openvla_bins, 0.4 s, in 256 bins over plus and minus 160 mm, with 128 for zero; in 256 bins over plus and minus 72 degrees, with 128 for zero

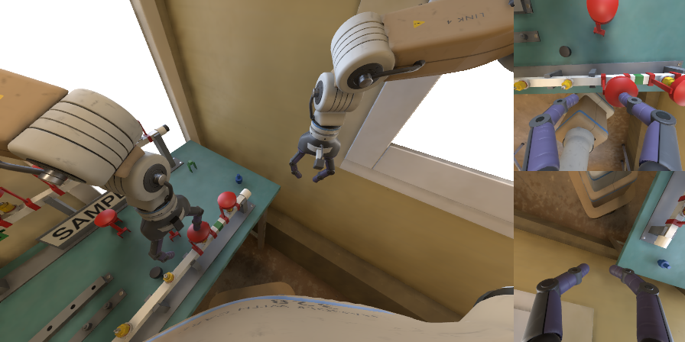R 144 15 486, 0 66 75, -95 -23 19, 30, tips 0 -23 146, 0 23 146. L -173 163 408, -2 68 73, 56 -60 58, 61, tips 0 38 144, 0 -40 147. Base. Camera 587, 0 -66 -75

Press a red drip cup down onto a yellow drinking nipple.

128 128 128 128 128 128 60 128 128 128 128 128 128 129 122 123 125 126 129 146 128 133 129 128 127 128 128 128 128
